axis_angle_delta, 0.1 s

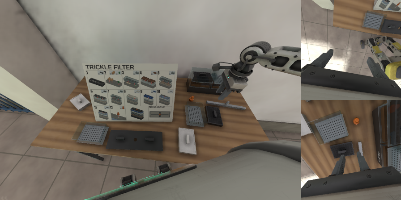R 342 -442 136, 0 0 -100, 90 -44 1, 36. L 260 391 302, 0 0 -100, -40 -91 0, 104. Base. Head -15 52. Camera 113 -19 512, 59 -16 -79, -26 -97 0

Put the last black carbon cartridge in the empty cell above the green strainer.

right position: -3.4 0.5 -1.9; rotation: 0.41 -0.06 -0.91 1.0
base: 0.0 0.0 0.0
